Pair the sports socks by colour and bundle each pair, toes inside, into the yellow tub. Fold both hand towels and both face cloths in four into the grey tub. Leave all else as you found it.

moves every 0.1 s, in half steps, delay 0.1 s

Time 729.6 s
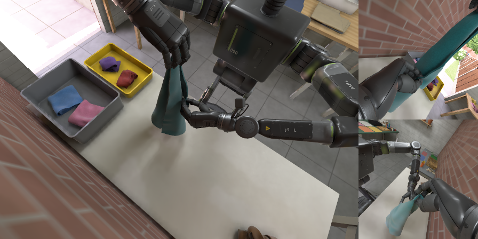C565 R504579330519598511582490443000t516550620i528554625m504555624r488550621l472552609e480577399 L517633330458531585588492546000t518453621i524443626m504447624r488450622l472448609e631591290

Le484468513
Le481464515
Le477458519
Le475454523
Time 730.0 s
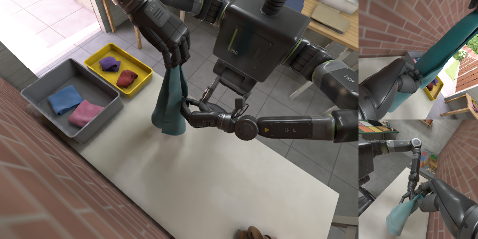C565 R504579330519598511582490443000t516550620i528554625m504555624r488550621l472552609e480577399 L517633330458531585588492546000t518453621i524443626m504447624r488450622l472448609e628584292

R503498503500502500500 Le479462519
R502496509500506500500 L504496499498496501500
R502494512500512497500 L507494497494492502500
R501496514500516497500 L511494494494490502500e536528484
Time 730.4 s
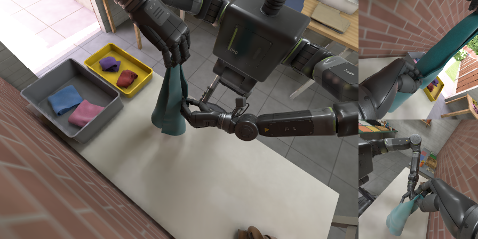C565 R504579331520598510580490441000t516550620i528554625m504555624r488550621l472552609e479577400 L517633330456531584587493548000t518453621i524443626m504447624r488450622l472448609e625577295

R503496516499518498500 L511492494494492505500e535536482
R502494519499520498500 L511490491494492505500e537538483
R501494520499522498500 L511488491493490503500e539542484
R501494520500524497500 L511488491491490505500e542558482
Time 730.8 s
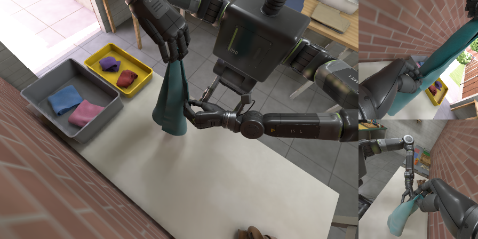C565 R504578334522597507571488431000t516550620i528554625m504555624r488550621l472552609e475577407 L519631328450534580584498554000t518453621i524443626m504447624r488450622l472448609e633584292

R502494522500524497500 L512490496490492503500e541580480
R503494523499526498500 L512488498490494503500e539612479
R502498524499526498500 L514486489488490502500
R503498526499530498500 L517484479487488503500
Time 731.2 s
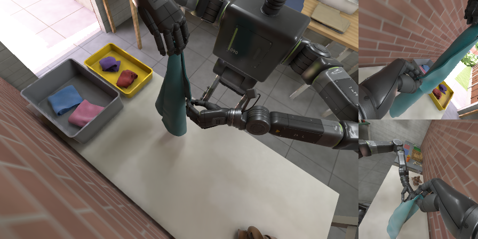C565 R504577338525597502557487419000t516550620i528554625m504555625r488550621l472552609e472578416 L521629326445539574581503559000t518453621i524443626m504447624r488450622l472448609e642600288

R504498527497532497500e493496555 L516478482485488504500e526544500
R503498529497532497500e495496561 L514476486484490503500e518532501
R503500529497534497500 L513478487484490500500
R505500529499536498500 L512474486482492499500
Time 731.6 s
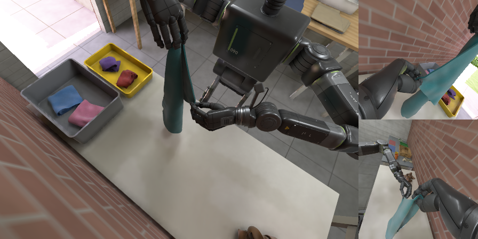C565 R504578343526596496538486408000t516550620i528554625m504555625r488550621l472552609e470578428 L524626322439546564576511565000t518453621i524443626m504447624r488450622l472448609e648611288

R505502529499536498500 L513476487480492498500
R505502529497536497500 L513472487480492498500
R505504529497536497500 L513472487480494498500
R508504529499538498500 L511470488478496498500
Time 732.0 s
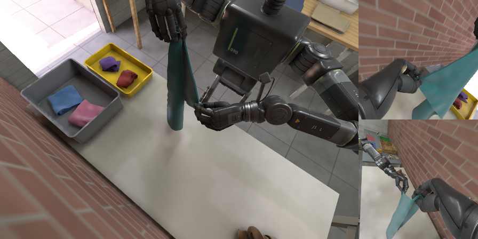C565 R505579348526596487512484402000t516550620i528554625m504555625r488550621l472552609e469578440 L526621318436555554572518567000t518452621i524443626m504447624r488450622l472448609e650608289

R510504528497538500500 L512470490478496495500t501476487
R510506525497538500500e512492544 L512468490478496495500
R509508524497538500500 L510466490478496495500
R509508524497538500500 L508466491478498492500i496522491l500501500
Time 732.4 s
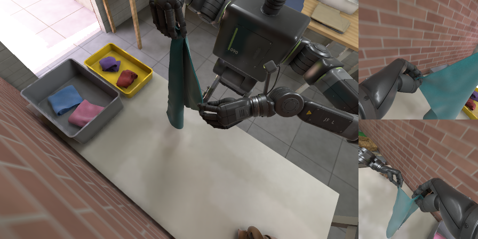C565 R506580353522595479485482403000t516550620i528554625m504555625r488550621l472552609e471577449 L528616315437565542571526566000t518452621i524442626m504447624r488450622l472448609e652602290

R509510524497538500500 L508466491478500492500m500508496
R510512522497538500500 L507468492480500491500r500501500
R511512520497538500500 L507466492480502491500e496464508
R512510518497536500500 L505464493481502489500e496462508
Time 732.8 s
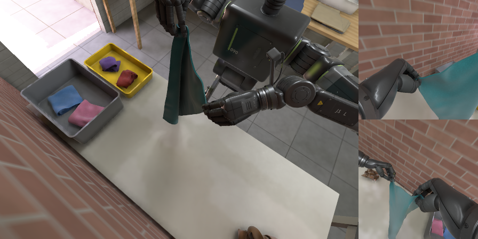C565 R508583358516594471459480411000t515550620i528554625m504555625r488550621l472552609e473576455 L530609313441575531573531561000t514452621i516442626m503448624r488450622l472449609e651596291

R513510516497534500500 L506466495482504491500t505476486e496468508
R513512516497534500500 L505468496484504490500
R511512514498532501500 L503470495484504490500
R512512511500530500500e507478484 L502470496487504490500
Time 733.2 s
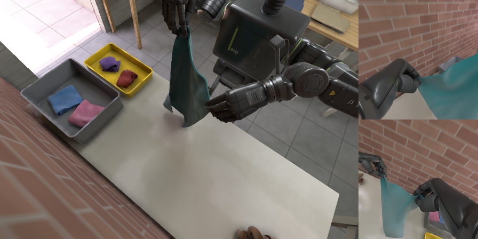C565 R509586361508594466438478425000t515550620i528554625m504556625r488550621l472552609e475572457 L531603312448582523576533556000t514452621i516442626m503448624r488451622l472449609e650589292

R512510508498530501500e509476480 L502470499490506490500
R511512507498528501500e512476480 L502472499490506490500
R511510507498526501500e511478478 L502474499490508490500
R511508507500524500500e506480472 L503474500492508491500
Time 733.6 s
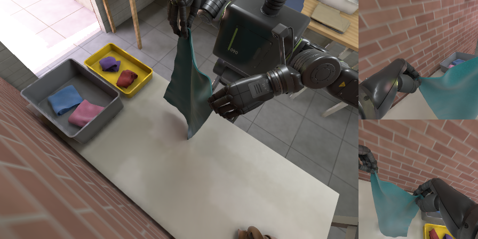C565 R511588363500593464424476439000t515550620i528554625m504556625r488550621l472552609e478567453 L532597311455588518581531550000t514452621i516442626m503448624r488451622l472449609e647584294

R509508505500522500500e507480474 L503476500494506492500
R508508504498520501500 L500480500495506491500
R508508504498518501500 L498482501495508491500
R508506504498516501500 L501482502497508493500
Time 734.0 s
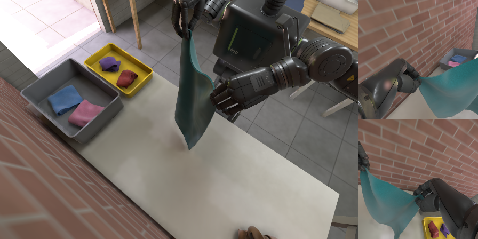C565 R513590364494593463416475452000t515550620i528554625m504556625r488550621l472552609e480563448 L532593311462591517585527545000t514452621i516442626m503448624r488451622l472449609e645581294

R505504503500514500500 L501484502498506494500
R504500502500508500500
R501498502
hold
